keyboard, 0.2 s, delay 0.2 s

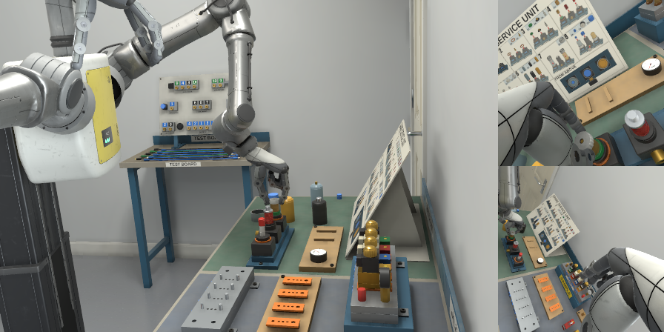R -216 13 855, 0 100 0, 93 0 36, 104, tips 9 -10 133, 25 112 135, 7 113 135, -11 113 131. L 34 426 1342, 0 100 1, -100 0 10, 11, tips 15 -32 134, 16 -69 135, 7 -49 67, -11 -46 60. Base. Camera 535, -2 24 97, 100 8 0

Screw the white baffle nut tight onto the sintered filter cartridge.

R> s1 L> s1 x11
